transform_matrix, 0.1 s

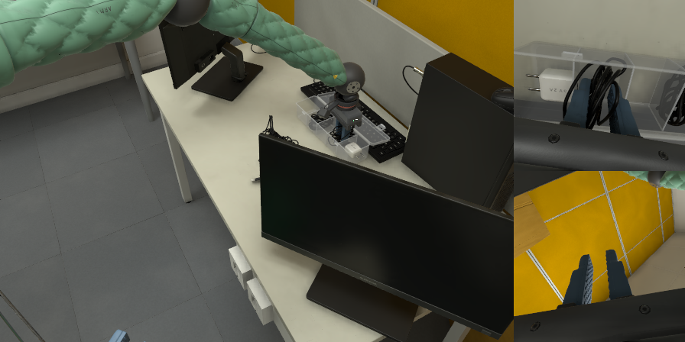R 559 47 545, 9 100 3, -99 9 11, 17. L 624 965 41, 0 0 -100, -66 75 0, 22. Camera 742 -66 951, -25 65 -72, 95 31 -5
right matrix: -0.110 -0.990 0.091 0.559 0.039 0.087 0.995 0.047 -0.993 0.113 0.029 0.545; gripper: 0.017
left matrix: -0.747 -0.664 0.001 0.624 -0.664 0.747 0.004 0.965 -0.003 0.002 -1.000 0.041; gripper: 0.022

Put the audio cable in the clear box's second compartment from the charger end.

right matrix: -0.111 -0.990 0.091 0.559 0.039 0.087 0.995 0.047 -0.993 0.114 0.029 0.545
left matrix: -0.748 -0.663 -0.006 0.624 -0.663 0.748 0.009 0.965 -0.001 0.011 -1.000 0.042; gripper: 0.025
